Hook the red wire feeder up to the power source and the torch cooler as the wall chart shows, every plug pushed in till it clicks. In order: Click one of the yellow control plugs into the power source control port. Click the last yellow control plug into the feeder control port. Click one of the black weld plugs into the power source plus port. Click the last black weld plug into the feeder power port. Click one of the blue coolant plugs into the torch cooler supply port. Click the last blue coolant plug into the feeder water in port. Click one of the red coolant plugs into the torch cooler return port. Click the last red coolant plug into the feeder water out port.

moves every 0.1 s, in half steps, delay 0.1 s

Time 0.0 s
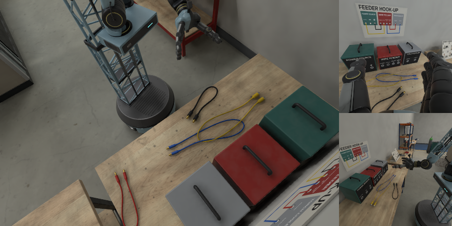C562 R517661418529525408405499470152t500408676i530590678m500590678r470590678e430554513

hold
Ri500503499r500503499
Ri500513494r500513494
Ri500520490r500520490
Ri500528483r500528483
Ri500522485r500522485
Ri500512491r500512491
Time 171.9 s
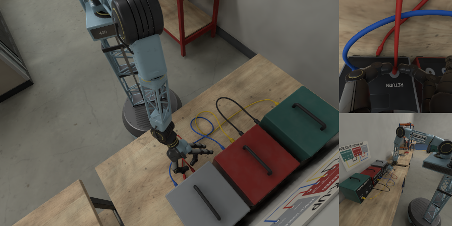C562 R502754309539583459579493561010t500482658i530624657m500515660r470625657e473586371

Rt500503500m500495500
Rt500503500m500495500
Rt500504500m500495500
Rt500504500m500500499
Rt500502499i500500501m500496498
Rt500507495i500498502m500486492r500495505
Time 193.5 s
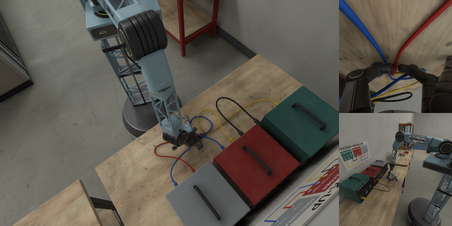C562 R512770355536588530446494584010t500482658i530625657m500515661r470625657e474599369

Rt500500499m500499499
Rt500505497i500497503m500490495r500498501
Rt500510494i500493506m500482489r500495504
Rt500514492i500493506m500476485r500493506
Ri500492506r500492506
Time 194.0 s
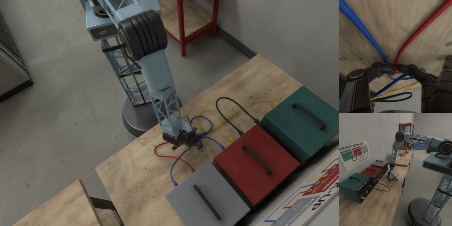C562 R511770355536588530446494584008t500483658i530623659m500514661r470622659e474599369

Rt500515491i500492506r500492506
Ri500492506m500476485r500492506
Ri500492506r500492505
Rr500492505
R498502498i500492506r500492505
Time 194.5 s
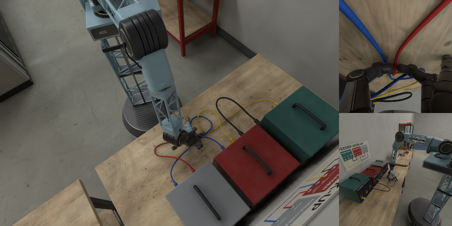C562 R511770355536588531446493584007t500483659i530618663m500513661r470611668e474599369

R480492488r500492505
R459482473i500492506r500492504
R435468458t500516490i500492505
R428456453500502500500i500492505
R446438465502512500500i500492505m500476485r500496501
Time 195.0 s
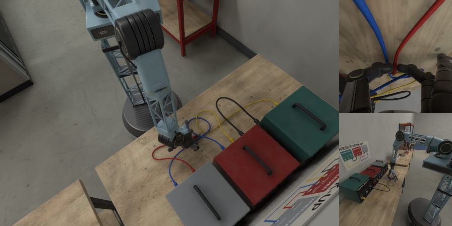C562 R504767351536588530446493584007t500482659i530610669m500513661r470598675e470596367

R473426482504524501500i500492505
R493428494506534501500e474428509
R502440498505542503500e478438510
R509454496507546504500
R518460493508546502500
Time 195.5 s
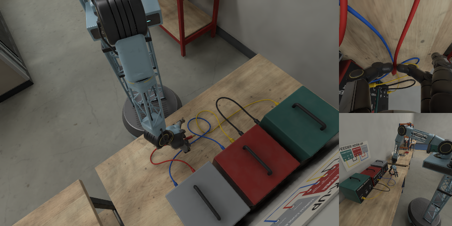C562 R497751346541588524466490594007t500482660i530600675m500513661r470594676e463581368

R526468493506546499500
R530474492506546499500
R531480490506546499500
R533486488506546499500
R535494489506546499500
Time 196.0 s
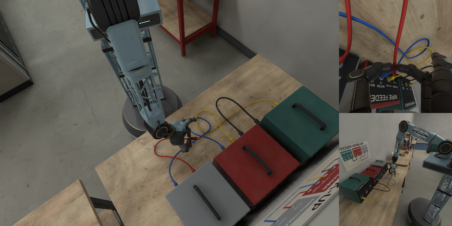C562 R504743343548587511506484599007t500482660i530600675m500512661r470594676e460572370

R535496487507546497500
R535498487507546497500
R538502485507546497500
R540508486505546497500
R540516484505546497500
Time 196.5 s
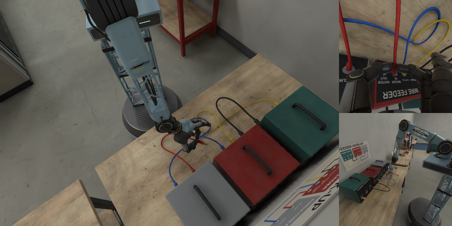C562 R513742340550586497544478587007t500482660i530600675m500512661r470594676e459572370

R540524484505546495500
R537536481503544495500
R530548484501532496500
R524554484500518498500
R513546486
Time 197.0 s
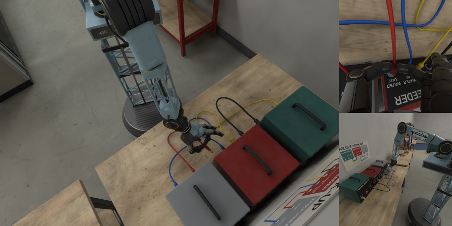C562 R522750335549585482571472564007t500482660i530600675m500512661r470594676e469579372

R506534491
R503516496498500500500
R502508500
hold
hold
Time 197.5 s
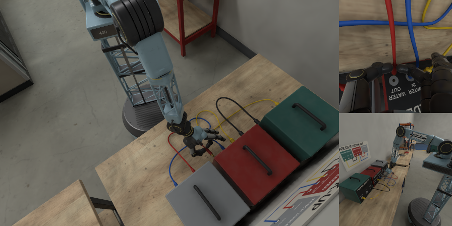C562 R524757333549585480573472562007t500482660i530600675m500512661r470594676e473586371

hold
hold
R506490491500502500500
R512482482
R512482480
R509492486
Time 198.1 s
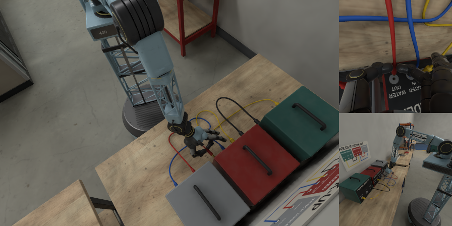C562 R525756331549585480574472562007t500482660i530600675m500512661r470594676e472585371

R506500489
R506500491
R506500493
R506498493t500518488i500500499m500478486
R505498495
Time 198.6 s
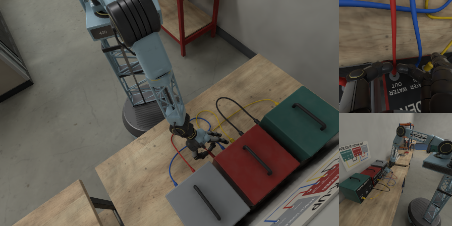C562 R527755328549585480574472562007t500482660i530600675m500512660r470594676e470586370

R506498493i500499500
R505496495i500496502
R505494495500498500500
R507492497500496500500
R508492500498496500500
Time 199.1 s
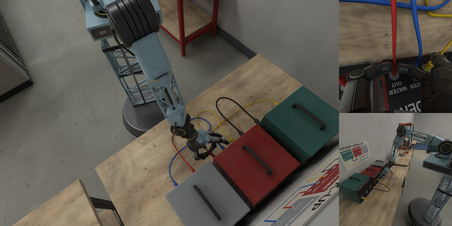C562 R528754328549585480574472562007t500482660i530596676m500512661r470594676e469586370

R508492500
hold
hold
hold
R505498497500502500500
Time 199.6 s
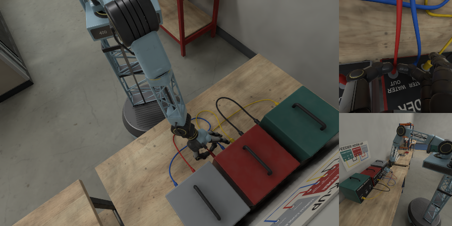C562 R528754328549585480573473563007t500482660i530595676m500512661r470594676e470585370

R507498495500506500500
R509498494
R510498492
R510500490
R510498490
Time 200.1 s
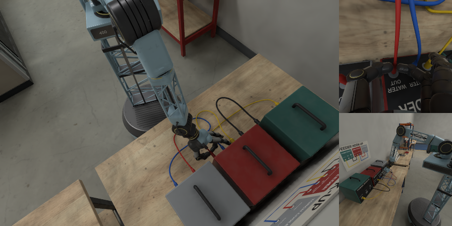C562 R529753327548585479575473561007t500482660i530595676m500512661r470594676e471585370

R510498492
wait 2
R507498493
hold
R505498495t500509494m500488493
R502500498t500499500m500499500
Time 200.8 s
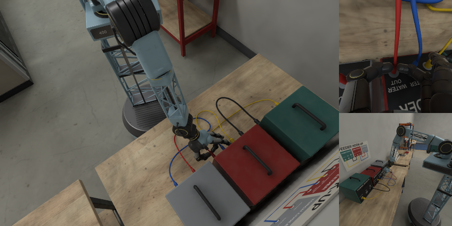C562 R530754326548585479575473560007t500482660i530595676m500513661r470594676e470585370

R500500500m500501500
Rt500499500
Rt500499500m500502500
Rt500498500i500502499m500502500r500502499
R497500504498502498500t500496499i500513493m500505499r500513494
R494502507497502495500t500497499i500517491m500505499r500520489
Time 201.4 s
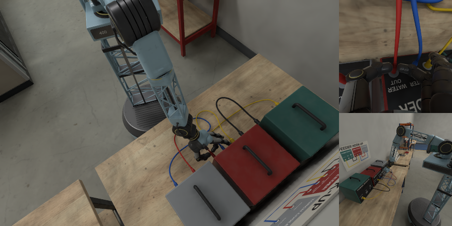C562 R530753326548585479575473561010t500481659i530595676m500514661r470594676e470585370

R494502511495504495500t500499499i500516490
R492502511493506494500i500514490r500515490
R492502509493506494500i500507494r500511492
R493502507493504494500i500508494r500510493
R495502503495502497500r500506495
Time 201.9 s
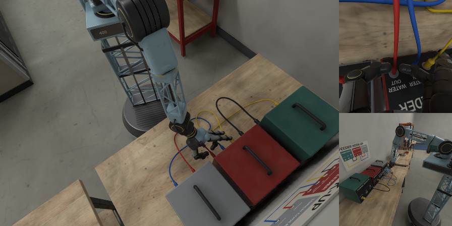C562 R528754328551582474576472559017t500479658i530614666m500519660r470619662e477585374

R498500502i500506495
Ri500505496
Ri500505496r500502498
Rr500503497
Rt500502500i500504496m500498500r500502498
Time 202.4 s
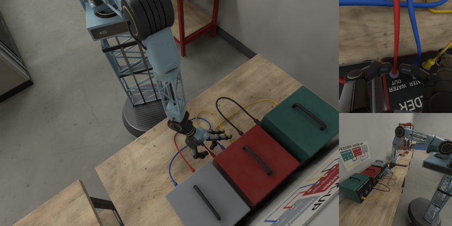C562 R527754328552581471576472559017t500479658i530620661m500519660r470622659e479586375

R500502500t500505500i500503497m500494500
R498502498
R498502498t500505500m500494500r500503497
Rt500504500m500494500
Rt500504500m500494500
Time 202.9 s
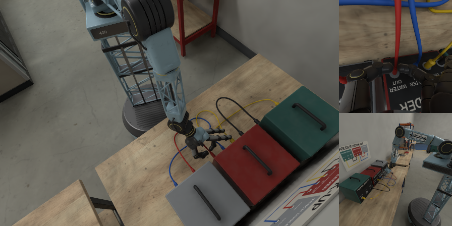C562 R527754328552581471576473559007t500483658i530624657m500513661r470621660e479586375

Rt500504499m500499499
Rt500504499
Rt500503497i500499501m500493496r500503497
Rt500507495i500494505m500484492r500500499
Rt500511492i500493506m500477486r500496503
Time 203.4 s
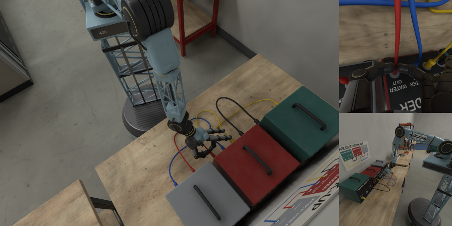C562 R527754328552581471576473559002t500487658i530625657m500512661r470621660e479586375

R500500498t500513491i500492506m500476484r500494505
Ri500492506m500476484r500494504
R503498495i500492506r500496503
R506498491t500514491i500492505r500496502
R506498489i500492505r500495503
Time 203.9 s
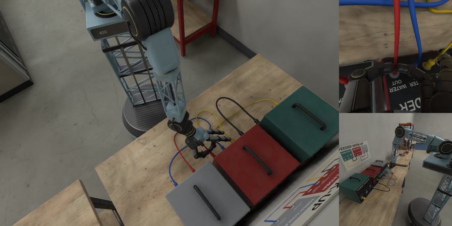C562 R527754328552581471576473559002t500486658i530613666m500511661r470611668e479586375

R509496486i500492505
R511496484i500492505r500494504
R514496480i500492505r500494503
R514496480i500492504
R514498482
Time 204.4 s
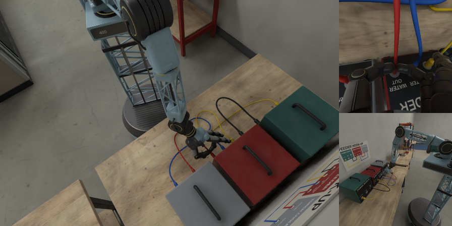C562 R528754327551581471576473559002t500486658i530601673m500511661r470603673e479586375

R512498482r500496502
R514498482i500498501m500475484r500495502
hold
R511500484
Ri500499500r500498501
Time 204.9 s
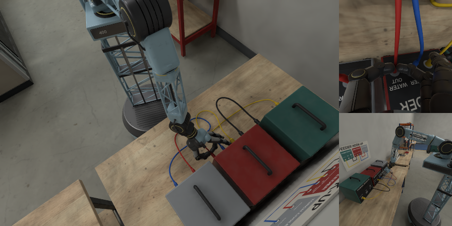C562 R529753326551581472576473559002t500487658i530595676m500511661r470596676e478586374

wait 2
R503500495
R497500504
hold
R497502504
hold
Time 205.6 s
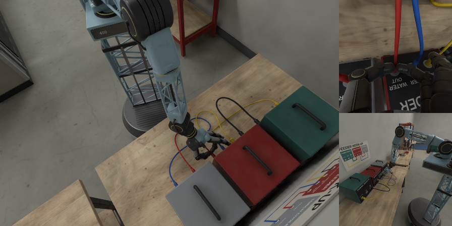C562 R529753326552581471576473559001t500486658i530594676m500511662r470594676e479586375

hold
R498500502t500507495m500487492
R500498500t500501500m500499500
Rt500499500m500501500
R500498502
Rt500498500m500502500
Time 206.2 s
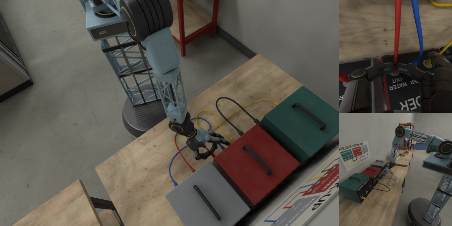C562 R529753326552581471576473559002t500486658i530594676m500511662r470594676e479586375

R498498502t500497500i500510495m500504500r500510495
R498494502t500494500i500517491m500506499r500519490
R497490504t500491499i500517491m500508498r500523486
R497476505t500489500i500516489m500510498
R492460511t500488501i500514489m500511499r500510492
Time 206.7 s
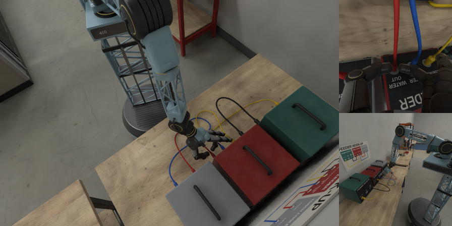C562 R528752327552581471576473559016t500479658i530611668m500518660r470614666e478585375

R483438521500500502500t500488501i500511491m500511500r500508493
R474426538497500504500t500493501i500507494
R465426552494500507500t500496500i500504497
R457436563494500509500
R451450570492500511500t500499499r500501499
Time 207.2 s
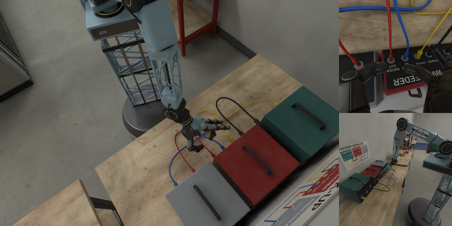C562 R522736335549581469577476560039t500468659i530624657m500530660r470624658e479569382

R446460575491500513500
R445466579491500513500
R446468577491500513500
R450474567492500511500
R458478555494500509500
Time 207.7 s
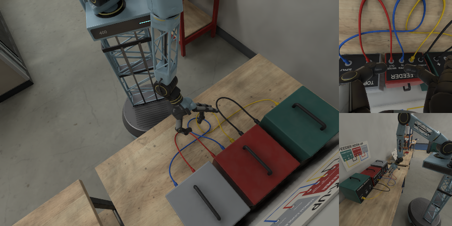C562 R509726353542583463578488561040t500467658i530625657m500531660r470625657e489556398

R472486539
R483492523
R492498511
hold
hold
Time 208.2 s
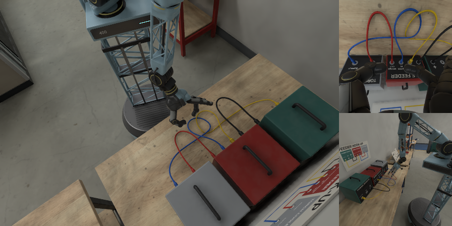C562 R504723361539584462578491562040t500467658i530625657m500531660r470625657e492552405

hold
hold
hold
hold
hold
